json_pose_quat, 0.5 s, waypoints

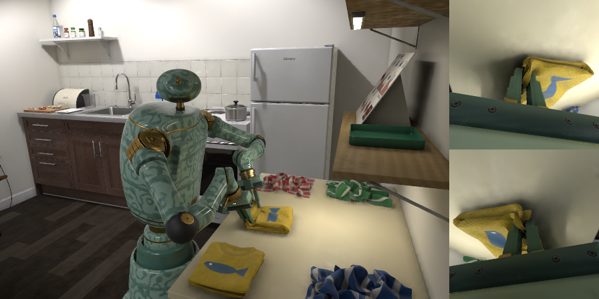R 412 -61 789, 34 29 -89, -94 11 -33, 9. L 414 65 790, 35 -29 -89, 94 10 34, 9. Base. Camera 707 -1154 1392, -32 91 -27, 94 33 -2
{"right": {"position": [0.412, -0.061, 0.789], "rotation": [0.231, -0.669, 0.707, -0.012], "gripper": 0.009}, "left": {"position": [0.414, 0.065, 0.790], "rotation": [0.233, 0.669, 0.706, 0.018], "gripper": 0.009}, "base": [0.000, 0.000, 0.000]}

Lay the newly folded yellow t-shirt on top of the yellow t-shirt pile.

{"right": {"position": [0.500, -0.061, 0.971], "rotation": [0.108, -0.700, 0.697, 0.112], "gripper": 0.004}, "left": {"position": [0.503, 0.066, 0.971], "rotation": [0.113, 0.695, 0.702, -0.109], "gripper": 0.005}}
